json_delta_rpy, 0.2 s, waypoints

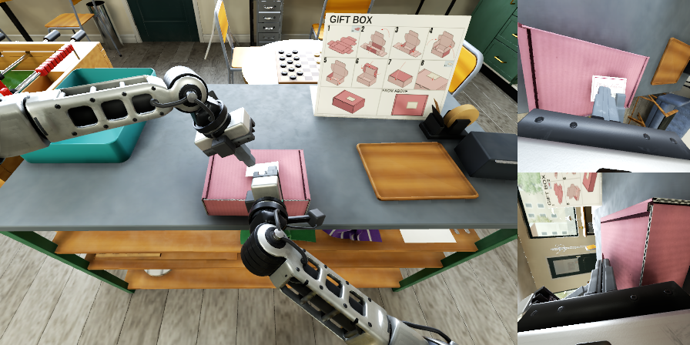R 438 -32 939, 95 -10 -30, -31 -20 -93, 0. L 461 21 954, 4 -47 -88, -3 -88 47, 0. Base. Head 0 52. Camera 115 0 1347, 62 0 -78, 0 -100 0

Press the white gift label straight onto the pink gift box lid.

{"right": {"position": {"x": 0.0, "y": 0.0, "z": -5.6}}, "left": {"position": {"x": -0.2, "y": -4.6, "z": -15.3}, "rotation": {"roll": -0.1, "pitch": 0.0, "yaw": 0.0}}}
